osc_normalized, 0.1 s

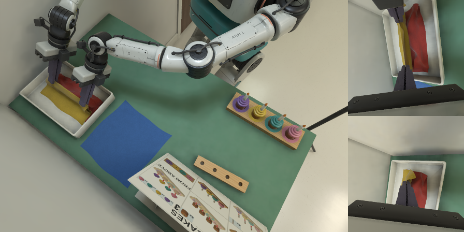R 755 -180 852, 59 4 -80, -77 -25 -58, 2. L 702 -19 853, 60 5 -80, -77 -25 -59, 2. Base. Camera 635 459 1590, -22 -29 -93, -81 59 0

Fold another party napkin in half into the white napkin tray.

[-0.039, -0.011, -0.037, -0.010, 0.029, -0.001, 0.93, -0.040, -0.012, -0.033, -0.013, 0.041, 0.000, 0.92, 0.000, 0.000, 0.000]
